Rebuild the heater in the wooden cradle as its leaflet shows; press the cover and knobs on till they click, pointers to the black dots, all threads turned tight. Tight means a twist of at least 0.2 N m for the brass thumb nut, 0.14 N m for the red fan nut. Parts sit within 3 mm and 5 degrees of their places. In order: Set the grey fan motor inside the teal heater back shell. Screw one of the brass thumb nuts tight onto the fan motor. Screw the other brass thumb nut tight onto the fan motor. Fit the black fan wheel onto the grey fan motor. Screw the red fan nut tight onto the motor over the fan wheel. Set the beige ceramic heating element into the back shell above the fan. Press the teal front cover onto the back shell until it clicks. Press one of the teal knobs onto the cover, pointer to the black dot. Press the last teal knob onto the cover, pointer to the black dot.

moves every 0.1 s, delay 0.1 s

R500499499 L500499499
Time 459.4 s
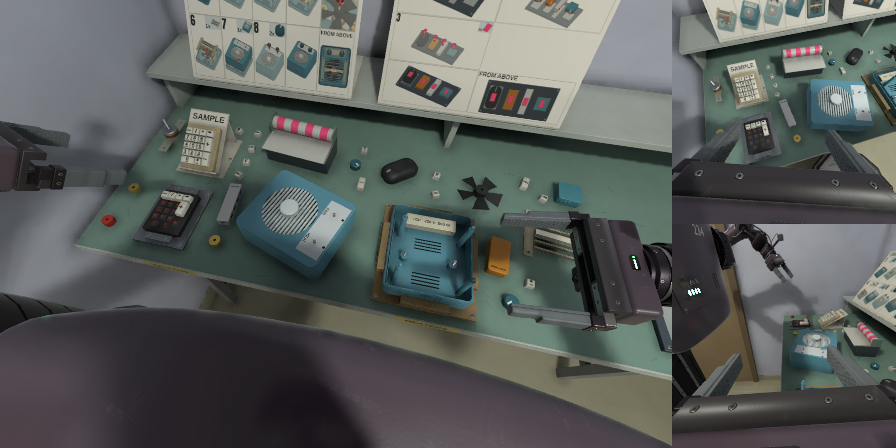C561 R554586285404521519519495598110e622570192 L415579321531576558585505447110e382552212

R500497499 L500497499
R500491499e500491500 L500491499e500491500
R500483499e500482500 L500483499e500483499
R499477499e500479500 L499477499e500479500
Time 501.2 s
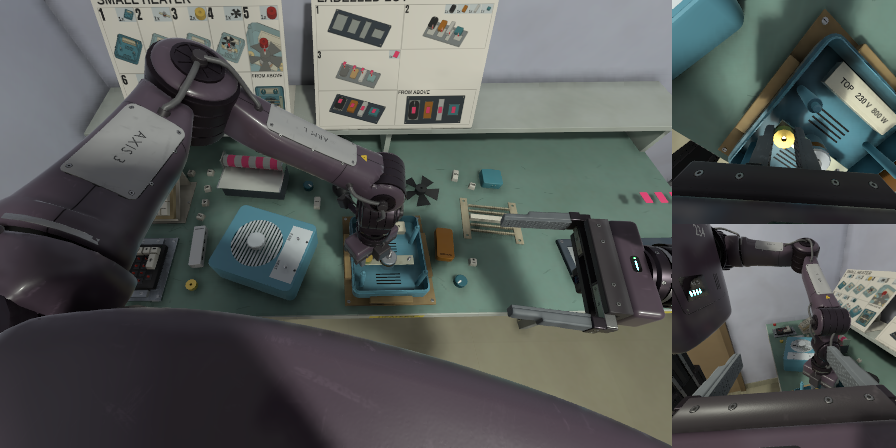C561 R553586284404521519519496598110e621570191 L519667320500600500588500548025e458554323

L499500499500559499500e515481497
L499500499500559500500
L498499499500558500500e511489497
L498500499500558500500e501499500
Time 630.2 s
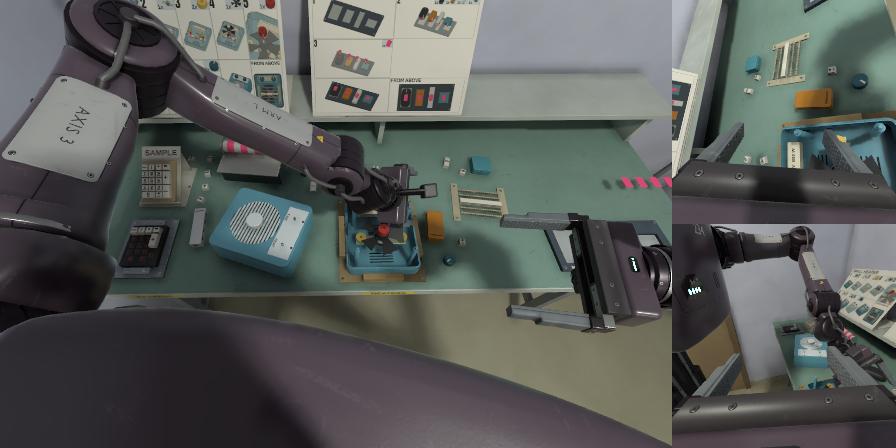C561 R554586285404522519519495598110e621570191 L546641348556570544495556417103e444546325

B528452500
B530449500
B530448500
B528451500
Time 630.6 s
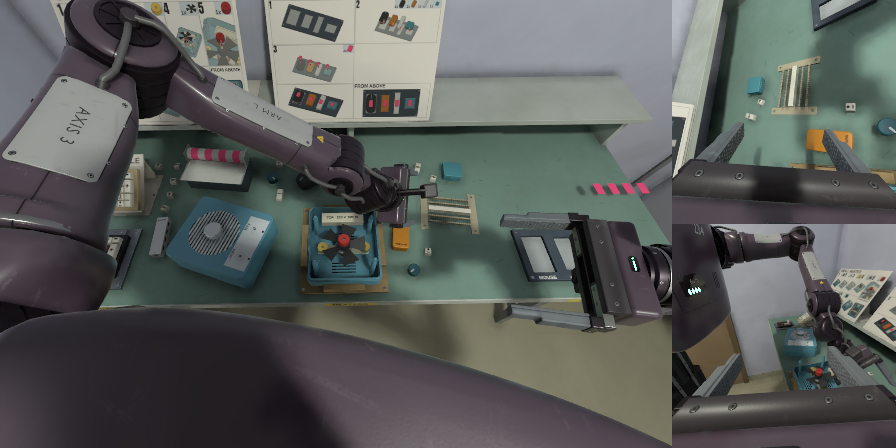C561 R553586285404521519519496598110e617570190 L545641348556571544494556417103e440546323

B526455500
B522461500
B517470500
B511481500
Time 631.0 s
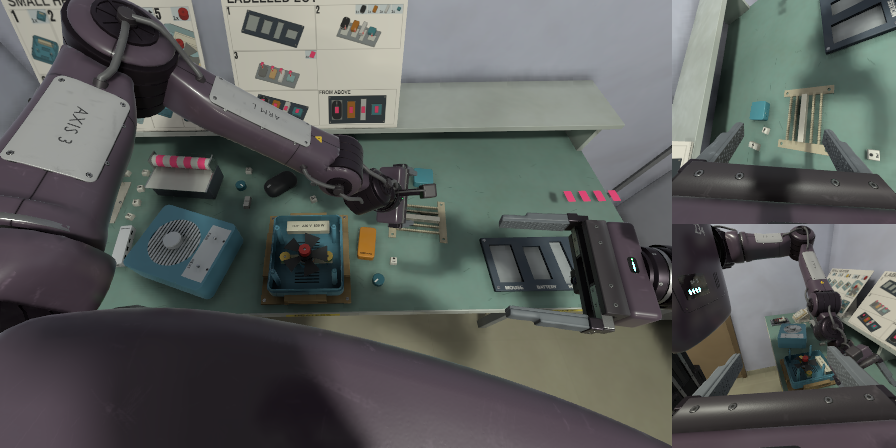C561 R553587284404521519519496598110e619570190 L543641348556571544494556417103e442546324

B505492500
hold
hold
hold
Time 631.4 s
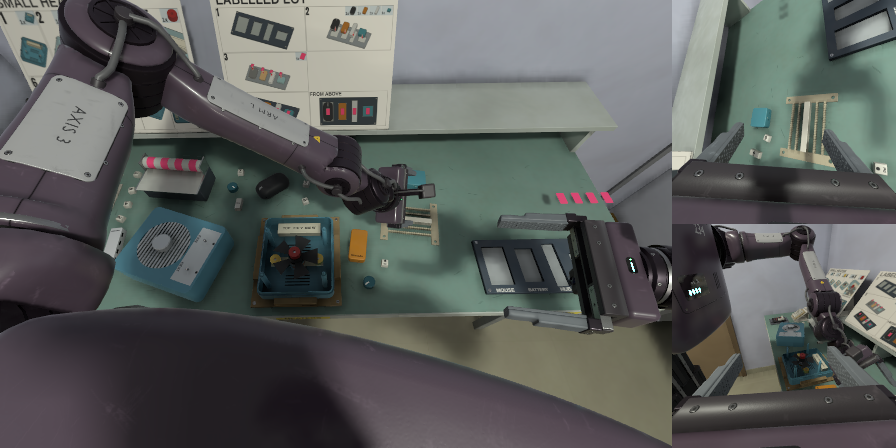C561 R552586284404521519519495598110e620570191 L544641348556570544495556417103e443546324

hold
hold
hold
hold
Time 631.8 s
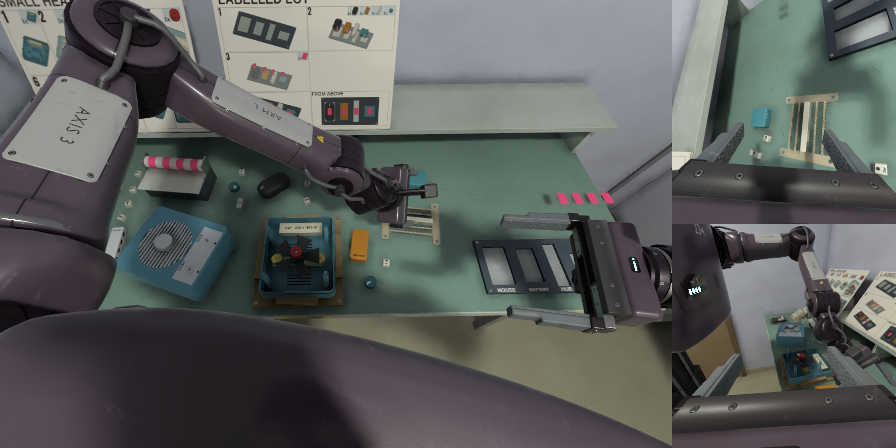C561 R553586285404521519519496598110e620570191 L545641348556571544494556417103e443546324

hold
hold
L502507501493502497500
L507516502484503495500
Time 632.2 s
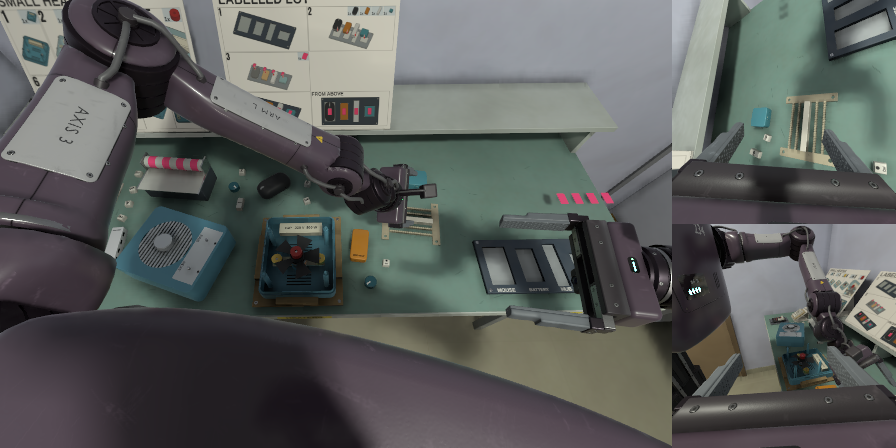C561 R553586285404521519519495598110e621570191 L545642348557571542494555416103e444546324

L510523504476505492500
L512527505471506489500
L512528506469507486500
L511526505472507485500
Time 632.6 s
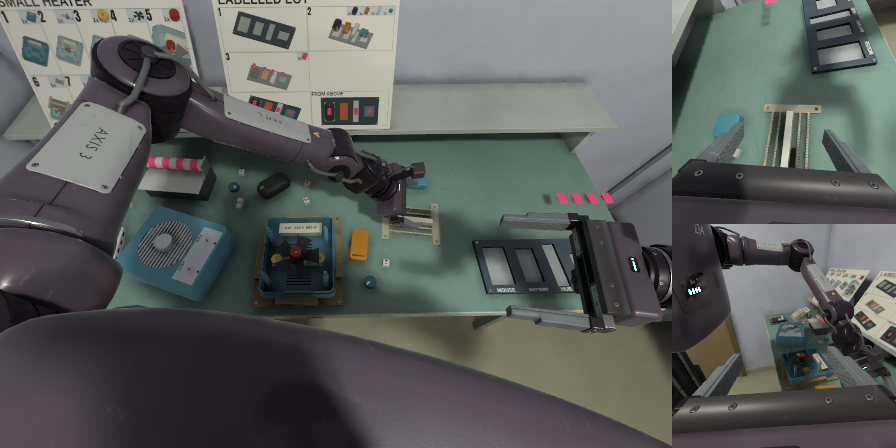C561 R553586285404521519519495598110e621570191 L551654351571571505492515401103e444560323

L507524504483504491500
L504521503494501497500
L503512501
L500504500
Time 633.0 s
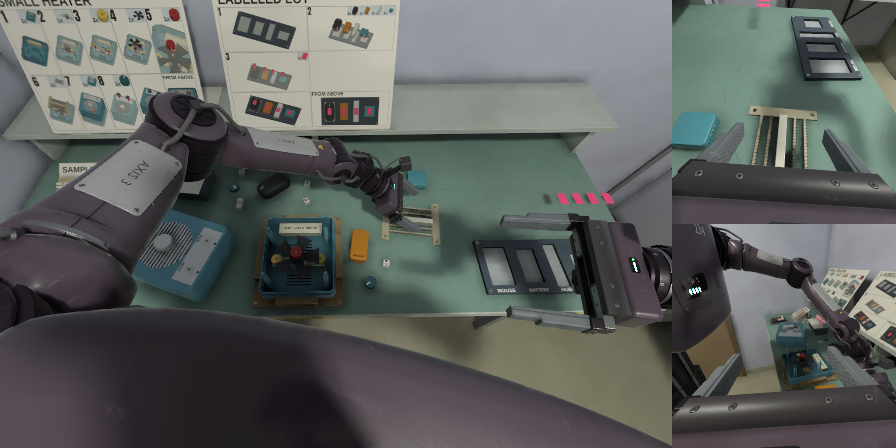C561 R553586284404521519519495598110e621570190 L553663352576564491489500401103e449570321

hold
hold
hold
hold
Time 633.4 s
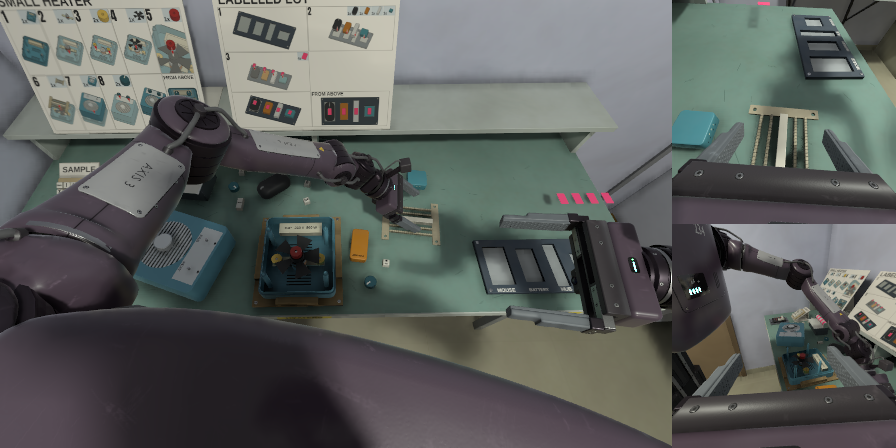C561 R553586284404521519519495598110e621570191 L553663352576564492489500401103e450571321

hold
L499499500
hold
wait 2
L499511499500501499500
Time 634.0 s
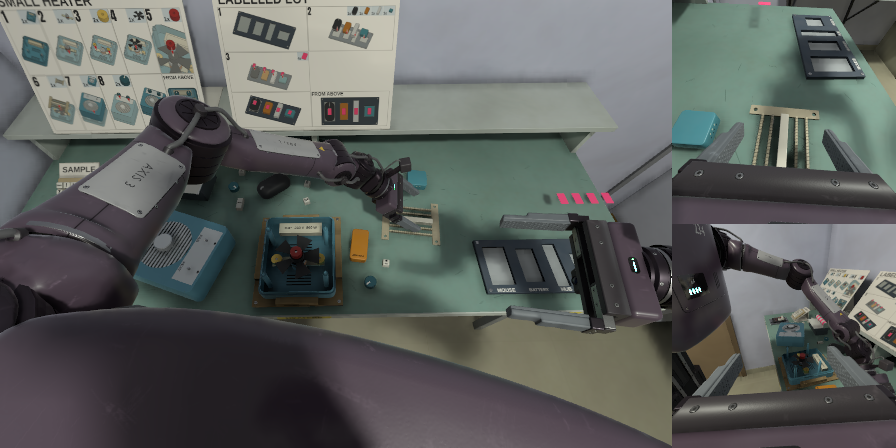C561 R553586284404521519519495598110e621570191 L553663353576564492489500401103e450571321

L499523499
L499523498499501500500
L499515499
L499509499
